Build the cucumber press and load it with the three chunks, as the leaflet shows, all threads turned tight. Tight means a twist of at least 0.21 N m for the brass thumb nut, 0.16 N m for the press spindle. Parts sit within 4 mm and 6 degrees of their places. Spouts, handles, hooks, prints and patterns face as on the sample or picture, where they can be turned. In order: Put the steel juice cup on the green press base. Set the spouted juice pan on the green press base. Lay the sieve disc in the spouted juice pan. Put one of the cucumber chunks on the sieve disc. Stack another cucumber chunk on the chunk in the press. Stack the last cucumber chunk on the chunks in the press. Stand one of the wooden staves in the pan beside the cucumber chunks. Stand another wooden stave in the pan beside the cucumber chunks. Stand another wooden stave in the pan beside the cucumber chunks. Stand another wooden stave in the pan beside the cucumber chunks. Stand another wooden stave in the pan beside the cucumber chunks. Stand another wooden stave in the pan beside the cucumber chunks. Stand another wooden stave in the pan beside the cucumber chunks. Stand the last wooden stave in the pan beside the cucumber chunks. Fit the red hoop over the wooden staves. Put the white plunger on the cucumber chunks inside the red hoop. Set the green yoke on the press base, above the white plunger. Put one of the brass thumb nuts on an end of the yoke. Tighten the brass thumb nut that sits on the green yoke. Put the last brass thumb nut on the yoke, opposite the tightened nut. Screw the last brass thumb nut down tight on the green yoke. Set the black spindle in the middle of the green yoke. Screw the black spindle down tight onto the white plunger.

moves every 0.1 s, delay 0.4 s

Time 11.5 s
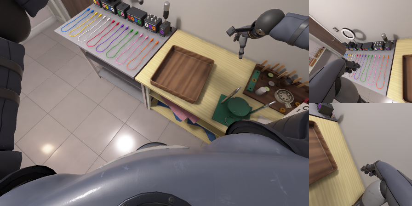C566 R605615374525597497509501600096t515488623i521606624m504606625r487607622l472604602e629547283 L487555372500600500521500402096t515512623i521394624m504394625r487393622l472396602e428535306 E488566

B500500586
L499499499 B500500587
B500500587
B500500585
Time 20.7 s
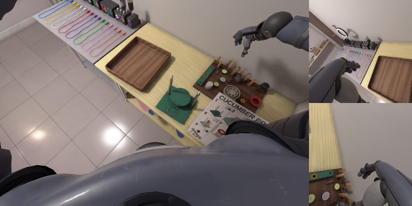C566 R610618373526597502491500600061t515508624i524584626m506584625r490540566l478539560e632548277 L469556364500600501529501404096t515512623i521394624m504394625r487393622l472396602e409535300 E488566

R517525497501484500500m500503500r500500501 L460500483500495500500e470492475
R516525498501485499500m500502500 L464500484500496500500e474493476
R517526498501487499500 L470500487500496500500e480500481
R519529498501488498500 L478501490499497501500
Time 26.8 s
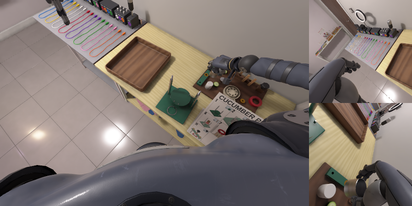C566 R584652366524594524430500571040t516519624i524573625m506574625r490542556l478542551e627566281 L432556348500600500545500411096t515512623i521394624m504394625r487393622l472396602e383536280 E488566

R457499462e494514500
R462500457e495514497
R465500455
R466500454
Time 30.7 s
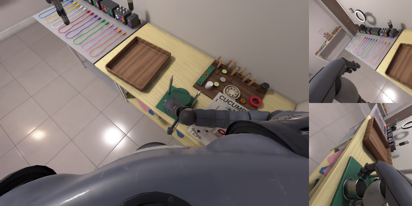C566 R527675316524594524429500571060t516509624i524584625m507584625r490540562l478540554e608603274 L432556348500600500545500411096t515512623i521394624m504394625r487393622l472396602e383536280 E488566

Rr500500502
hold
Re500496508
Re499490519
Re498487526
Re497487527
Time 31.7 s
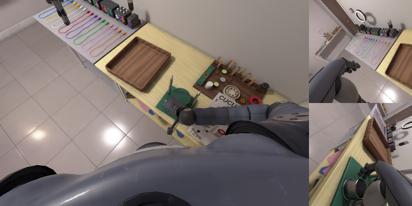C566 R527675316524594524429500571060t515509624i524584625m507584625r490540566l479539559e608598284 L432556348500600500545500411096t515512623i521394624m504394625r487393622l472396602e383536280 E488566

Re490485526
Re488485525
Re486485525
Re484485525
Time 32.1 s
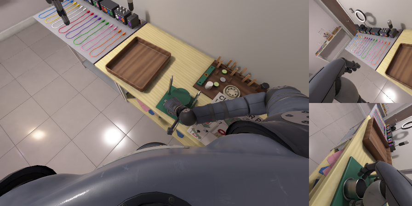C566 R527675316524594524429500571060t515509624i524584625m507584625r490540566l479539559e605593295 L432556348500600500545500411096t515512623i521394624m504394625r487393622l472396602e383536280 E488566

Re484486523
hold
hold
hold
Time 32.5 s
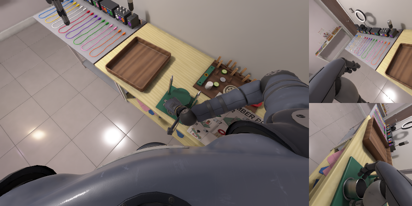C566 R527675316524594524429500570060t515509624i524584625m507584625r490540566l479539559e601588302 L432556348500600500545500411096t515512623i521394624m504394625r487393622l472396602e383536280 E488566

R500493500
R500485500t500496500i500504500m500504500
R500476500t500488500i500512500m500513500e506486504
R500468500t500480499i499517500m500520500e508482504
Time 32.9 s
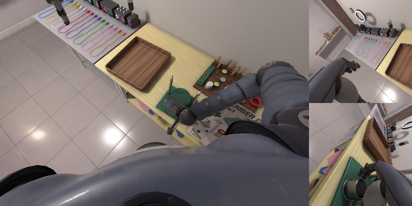C566 R527675316524594524429500571060t515509624i524584625m507584625r490540566l479539559e597584308 L432556348500600500545500411096t515512623i521394624m504394625r487393622l472396602e383536280 E488566

R500458500t500483499i499514500m500517500e511478503
R501450500e514475502
R501447500500501500500i500504499e513473503
R501448501500502500500
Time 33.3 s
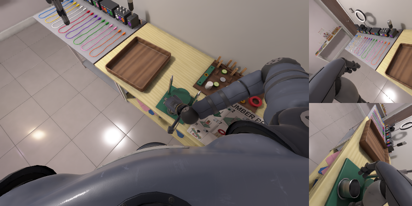C566 R527666316524594524429500570085t515497625i524597626m507597626r490540566l479539559e600579309 L432556348500600500545500411096t515512623i521394624m504394625r487393622l472396602e383536280 E488566

R501457503500505500500
R503468505500508499500
R506481510500512499500
R510491516500515500500
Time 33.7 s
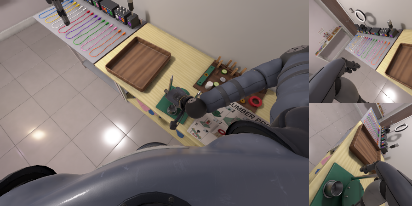C566 R527647316524594524430500571096t515488623i523604625m507606625r490540566l479539559e604571310 L432556348500600500545500411096t515512623i521394624m504394625r487393622l472396602e383536280 E488566

R518498527500517500500e506491498
R527500536500518500500e512487493
R532500541500517500500e517485489
R535500542500515500500
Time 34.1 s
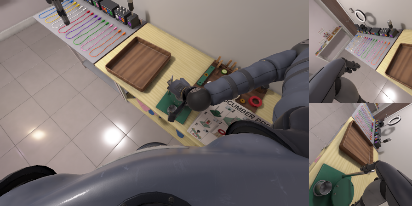C566 R530634320528594520443500582096t515488623i524606624m507606625r490540566l479539559e606565310 L432556348500600500545500411096t515512623i521394624m504394625r487393622l472396602e383536280 E488566

R539500539500514500500
R543499534500513500500
R548500525500511501500
R552500516501510501500
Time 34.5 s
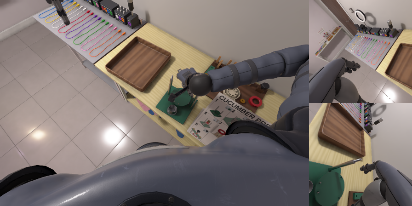C566 R543635336532594512464500593096t515488623i524606624m507606625r490540566l479539559e612559306 L432556348500600500545500411096t515512623i521394624m504394625r487393622l472396602e383536280 E488566

R554500507500509501500
R555499502500507501500
R556500500500506502500
R555500500500506503500
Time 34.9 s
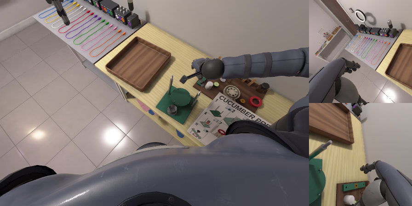C566 R560635346532594506479500598096t515488623i524606624m507606625r490540566l479539559e619556299 L432556348500600500545500411096t515512623i521394624m504394625r487393622l472396602e383536280 E488566

R555500500500507504500
R556499499500506505500
R556500499500505506500
R556502499500505507500
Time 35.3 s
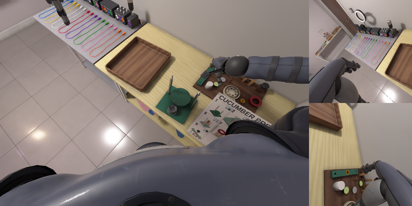C566 R586635348530595502491500600096t515488623i524606624m507606625r490540566l479539559e631551278 L432556348500600500545500411096t515512623i521394624m504394625r487393622l472396602e383536280 E488566

R553509499500505507500e504497478
R548518500500505506500e502501489 Le501502501
R536533500500504505500
R523544501501502503500
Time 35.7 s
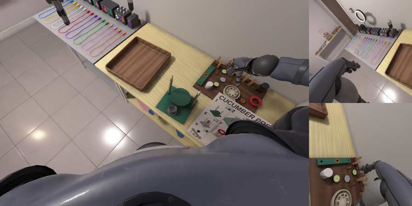C566 R610635347521598500499500600096t515488623i524606624m507606625r490540566l479539559e636546263 L432556348500600500545500411096t515512623i521394624m504394625r487393622l472396602e383536280 E488566

R511552500
R503553500500501500500e490515539
R499550500e487517539
R499543501
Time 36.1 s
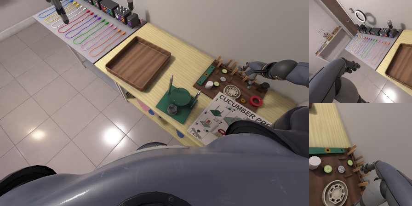C566 R624644347514599499505500600096t515488623i524606624m507606625r490540566l479539559e636546262 L432555348500600501545501411096t515512623i521394624m504394625r487393622l472396602e383536280 E488566

R499533499
R499521499
R500509500
R500502500
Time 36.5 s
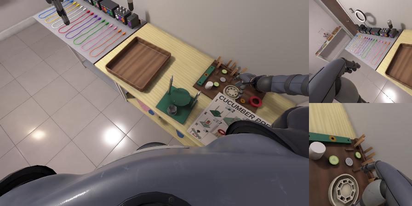C566 R626669347514599499505500600096t515488623i524606624m507606625r490540566l479539559e631555279 L432556348500600500545500411096t515512623i521394624m504394625r487393622l472396602e383536280 E488566

hold
hold
hold
hold
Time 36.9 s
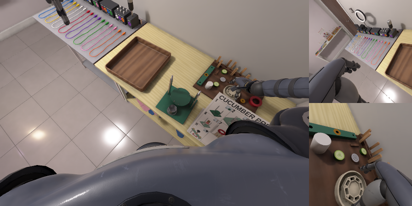C566 R626675347514599499506500600096t515488623i524606624m507606625r490540566l479539559e629559282 L432556348500600500545500411096t515512623i521394624m504394625r487393622l472396602e383536280 E488566

R500499500
hold
R500499500
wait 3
R500503500
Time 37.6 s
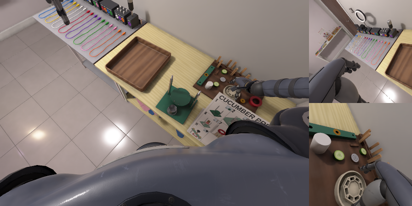C566 R626674347514599499506500600096t515488623i524606624m507606625r490540566l479539559e629559282 L432556348500600500545500411096t515512623i521394624m504394625r487393622l472396602e383536280 E488566

R500507499
R499510500500499500500
R499511500
R499511500
R500508500
R500505499
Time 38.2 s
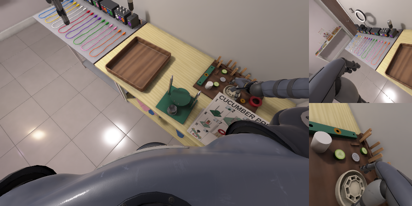C566 R626676347514599499506500600096t515488623i524606624m507606625r490540566l479539559e629560282 L432556348500600500545500411096t515512623i521394624m504394625r487393622l472396602e383536280 E488566

Rt501500500
R500500500
Rt501508502i500496501m500496500
Rt500509502i500495501m500495500
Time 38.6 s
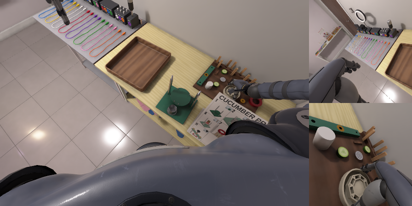C566 R626680347514599499505500600096t514488623i524606624m507606625r490540566l479539559e627563284 L432556348500600500545500411096t515512623i521394624m504394625r487393622l472396602e383536280 E488566

Ri500499500m500495500
Ri500503499m500495500
R500501499m500495500
Rm500495500
Rt500500501i501500500m500499500
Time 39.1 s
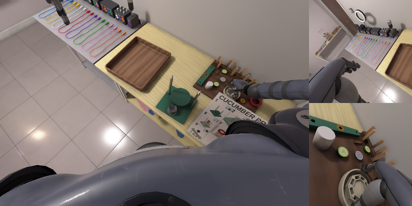C566 R626680347514599499505500600094t515493624i523601626m507602625r490540566l479539559e627563284 L432556348500600500545500411096t515512623i521394624m504394625r487393622l472396602e383536280 E488566

Rt500507502i500497501m500496500r500500498l500500499
Rt501514503i500493502m500493500r500500497l501500497
Rt501517503i500493502m500492500r500500497
Rm500492500r500500497l501501497
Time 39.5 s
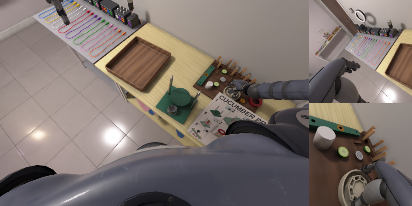C566 R626680347514599499505500600091t515494624i523603625m506599625r490540566l479539559e627563284 L432556348500600500545500411096t515512623i521394624m504394625r487393622l472396602e383536280 E488566

Rt501511501i500496501r500500497
Rr500500497l500500498
Rt502511501i499496501m500493500r500500497l500500498
Rt502512501l500500498
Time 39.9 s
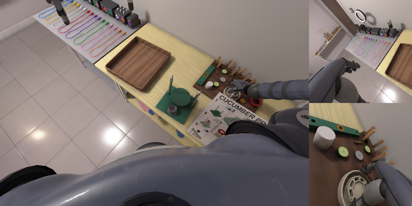C566 R626680347514599499505500600080t514501626i524597627m506595625r490540562l479539556e627563284 L432556348500600500545500411096t515512623i521394624m504394625r487393622l472396602e383536280 E488566

R500500500r500501497l500501498
R500495500l500501498
R498487501501501500500
R492477503501505500500m500493500r500501499l500501499
R482471504501508500500
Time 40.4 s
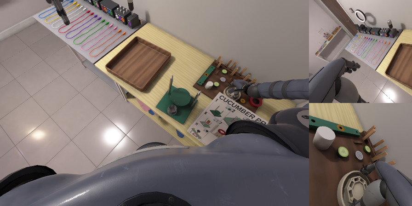C566 R626680347514599498505501600079t514501626i523596627m506594625r490540559l479540553e627563284 L432556348500600500545500411096t515512623i521394624m504394625r487393622l472396602e383536280 E488566

R472475505501513500500
R465483506500516500500t499512501r499501499e495496512
R459490508499518500500
R456493510499519500500
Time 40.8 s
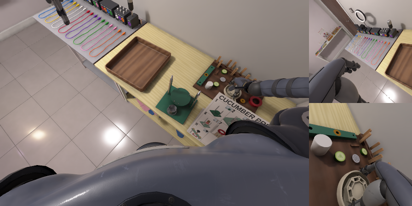C566 R622672348513599499511500599078t515502626i523596627m506594625r490541557l478541551e629558282 L432556348500600500545500411096t515512623i521394624m504394625r487393622l472396602e383536280 E488566

R451495510499517500500
R448494510500514500500
R446494509500510500500e474509533
R446494507500507500500
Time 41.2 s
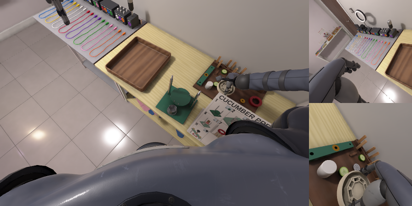C566 R606667351513599495536500593078t515502626i523596627m506594625r490542556l478541551e625558289 L432556348500600500545500411096t515512623i521394624m504394625r487393622l472396602e383536280 E488566

R446493502500505500500
R447494494500504500500
R449493485500503500500e475510520
R451493479500502500500e475508519
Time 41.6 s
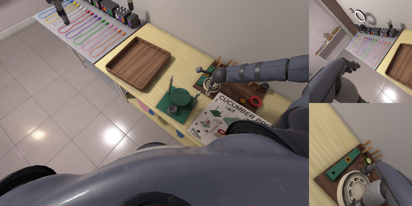C566 R586665354512599493550500587078t515502626i523596627m506594625r490542556l478541551e618562299 L432556348500600500545500411096t515512623i521394624m504394625r487393622l472396602e383536280 E488566

R453494474500502500500e475509517
R455495471500502500500
R459498472499502500500
R465501476499502500500
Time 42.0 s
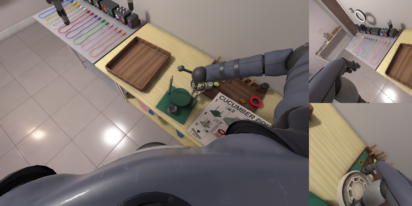C566 R564662350511599493555500584078t515502626i523596627m506594625r490542556l478541551e607566309 L432556348500600500545500411096t515512623i521394624m504394625r487393622l472396602e383536280 E488566

R477505484
R488508491
R495506497
hold
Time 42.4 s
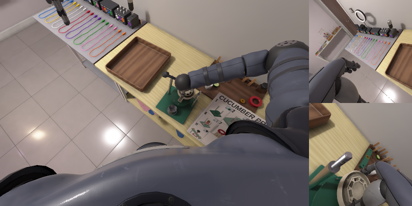C566 R546661339511599492557500582078t515502626i523596627m506594625r490542556l478541551e597571315 L432556348500600500545500411096t515512623i521394624m504394625r487393622l472396602e383536280 E488566

Rt499511501i501496501r500501500
hold
hold
R500501501500499500500
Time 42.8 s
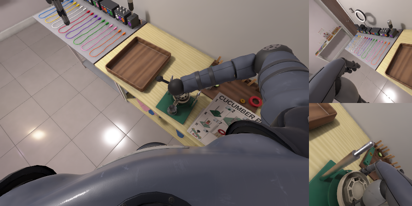C566 R541663336511599492558500582078t515502626i523596627m506594625r490542556l478541551e591576316 L432556348500600500545500411096t515512623i521394624m504394625r487393622l472396602e383536280 E488566

R501502501
R501505501500499500500e498499502
R500507500
R499507500
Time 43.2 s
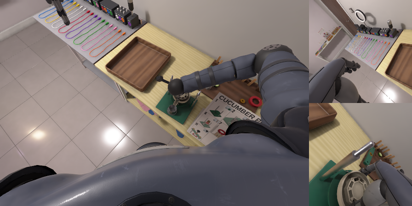C566 R541663336511599492557500582078t514502626i524596627m507594625r490543556l478541551e591576316 L432556348500600500545500411096t515512623i521394624m504394625r487393622l472396602e383536280 E488566

R500507499t500509501i499498500m500495500
R500505500t500503500i500499500m500498500
Rt500499500i500501500m500501500
Rt500499500i500502499m500503500
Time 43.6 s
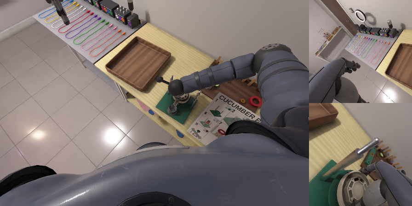C566 R541665336511599492557500582078t514502626i524596627m507594625r490543556l478541551e590576317 L432556348500600500545500411096t515512623i521394624m504394625r487393622l472396602e383536280 E488566

R500500499t500498500m500504500
Rt500498500m500505500
Rt501494499i500507498m500510500r500499502l500500503
Rt502492498i500511497r500498506l500499503
Rt502490497i500512496r500499504l501498506
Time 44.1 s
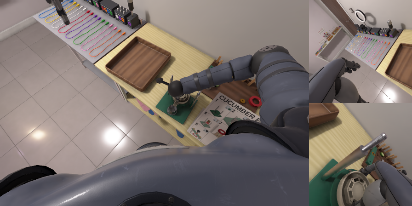C566 R541667336511599492557500582082t514499626i524596627m507595626r490543556l478541551e590577317 L432556348500600500545500411096t515512623i521394624m504394625r487393622l472396602e383536280 E488566

Rt502489497i500507498
Rt502491497i500502499r500500502l500500503
Rt501494498l500500502
Rt501497499r500500502
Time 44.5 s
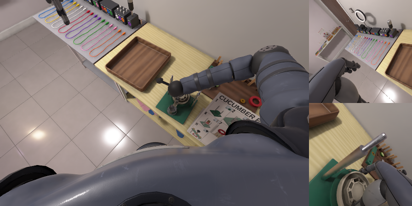C566 R541667336511599492557500582095t514493625i524602626m507606626r490541560l478541554e590577317 L432556348500600500545500411096t515512623i521394624m504394625r487393622l472396602e383536280 E488566

Rr500500502
Rt501500500r500500502l501500501
Rt500501500r500500502
Rt500502501
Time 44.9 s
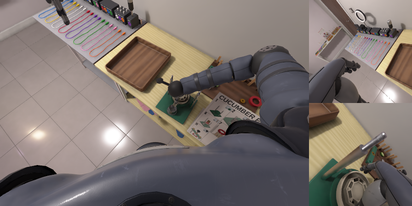C566 R541667336511599492557500582096t515484622i524605624m507606626r490541563l478540558e590577317 L432556348500600500545500411096t515512623i521394624m504394625r487393622l472396602e383536280 E488566

R500499500t500503501r500499501
R500493500t500503501
R501487501t500507502i500493501m500496499
R501483501t500515502i500484501m500488499
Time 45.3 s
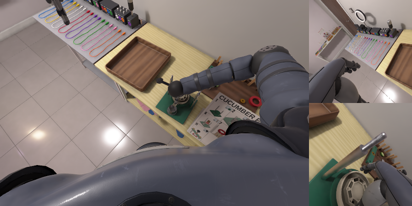C566 R541667336511599492557500582096t516484621i524605624m507606626r490541565l479539559e590577317 L432556348500600500545500411096t515512623i521394624m504394625r487393622l472396602e383536280 E488566

R504484501t500516502i500485501m500488500
R513489506i500488500m500487500
R524494511501500501500i500488500m500487501e520486493
R537499517501500502500t499503498i500490500m500488500e528484487
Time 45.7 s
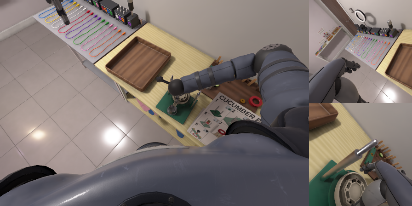C566 R541662336511599492557500582092t515492624i524597625m507601625r490540566l479539559e591575317 L432556348500600500545500411096t515512623i521394624m504394625r487393622l472396602e383536280 E488566

R547502521501500502500t499508499i500495500m500490500e533484482
R551504523502501502500t500510500i500497500m500495500e534485479
R551504524502501502500t500502500i500497500m500499500e530487479
R551504524502500502500t500506500i500495500m500496499r500500499l500500499e526488479
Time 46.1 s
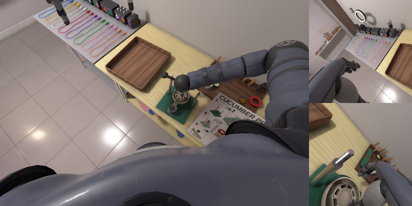C566 R548659340510599493556500583065t516504625i524582625m507586625r490540566l479539559e597572315 L432556348500600500545500411096t515512623i521394624m504394625r487393622l472396602e383536280 E488566

R551504524502500502500t500499500i500499500m500499500r500500501l500499500e523488480
R551504523502500502500t500507500i500498500m500496500r500500499l500500499e519490482
R551504523502501502500t500502500i500503500m500501501r500500501l500500501e515492485
R552504524502501502500i500502500m500501500e512494487
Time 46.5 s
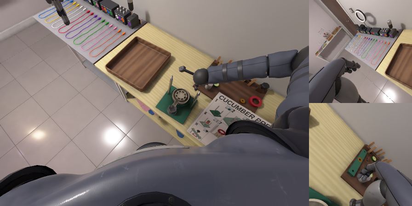C566 R569661350507600495557500582052t515511625i524577625m507579625r490540566l479539559e609565307 L432556348500600500545500411096t515512623i521394624m504394625r487393622l472396602e383536280 E488566

R552505524502500502500e508496491
R550507523502500502500
R548511522502501502500
R540519519
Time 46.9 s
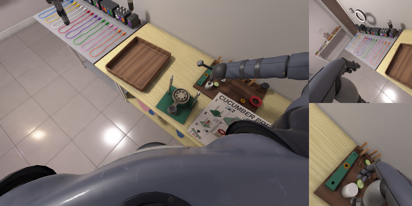C566 R594663361504600497558500582046t515516625i524577625m507577626r490540566l479539560e619561298 L432556348500600500545500411096t515512623i521394624m504394625r487393622l472396602e383536280 E488566

R529526514501500501500
R515525508
R505519503
R500509500
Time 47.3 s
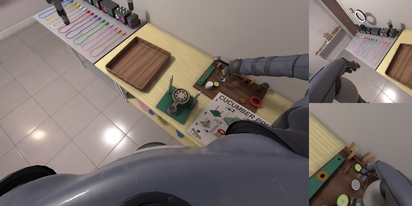C566 R612667369501600499558500581047t515516625i524577625m507578625r490540566l478539560e620561297 L432556348500600500545500411096t515512623i521394624m504394625r487393622l472396602e383536280 E488566

R500502499
hold
hold
hold
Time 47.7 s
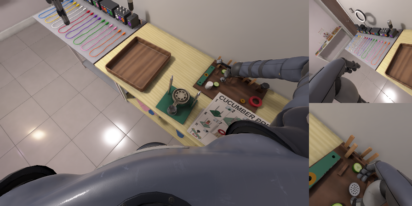C566 R618677372500600500558500581047t515516625i524577625m507578625r490540566l478539560e615568300 L432556348500600500545500411096t515512623i521394624m504394625r487393622l472396602e383536280 E488566

hold
R499504500
R499509499
R499511499
R500510500
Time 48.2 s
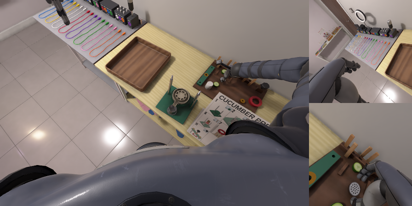C566 R618677372500600500558500581047t515516625i524577625m507578625r490540566l478539560e615568300 L432556348500600500545500411096t515512623i521394624m504394625r487393622l472396602e383536280 E488566

hold
R500502500
hold
Rt500505500i500495500m500495500
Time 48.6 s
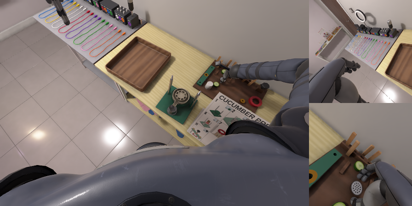C566 R618680372500600500558500581047t515516625i524577625m507578625r490540566l478539560e613571301 L432556348500600500545500411096t515512623i521394624m504394625r487393622l472396602e383536280 E488566

hold
Rt500505500i500495500m500495500
Rt500505500i500495500m500495500
Rt500505500i500495500m500495500
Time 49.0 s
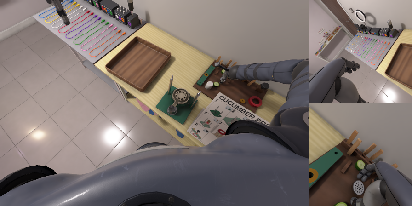C566 R618681372500600500558500581047t515516625i524577625m507578625r490540566l478539560e613571301 L432556348500600500545500411096t515512623i521394624m504394625r487393622l472396602e383536280 E488566

Rt500505500i500495500m500495500
Rt500501500i500494500m500499500
Rt500505499i500498499m500499499r500500499l500500499
Rt500510498i499497499m500497499r500500497l500500498
